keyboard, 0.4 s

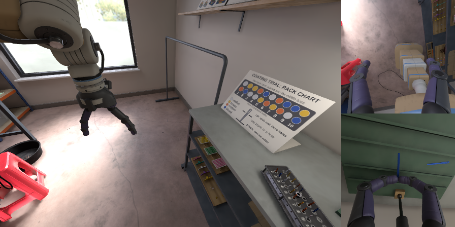R 744 468 16, -4 100 4, -40 -5 92, 0, tips 0 -9 130, 0 8 131. L -192 276 282, 0 100 0, 100 0 3, 126, tips 0 75 146, 0 -74 147. Base. Head -2 36. Camera 1335, 0 59 81, 100 0 0

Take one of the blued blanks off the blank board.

R> a90 r44 w20 i14 q30 j7
